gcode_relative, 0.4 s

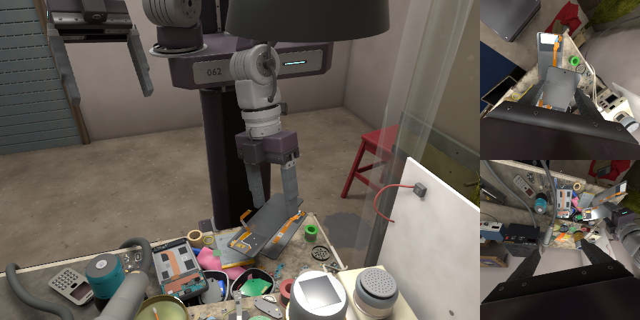R 411 -311 342, 65 16 -74, -37 92 -13, 96. L 461 -64 99, 28 6 -96, 81 53 27, 72. Camera 909 -226 504, -83 18 -53, 24 97 -4

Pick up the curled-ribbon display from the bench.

T1 G91 G1 X-6.5 Y7.2 Z-24.8 A-15.6 B7.3 C20.9 S92.0
T2 G91 G1 X0.0 Y1.9 Z12.4 A10.0 B5.1 C-37.9 S62.0
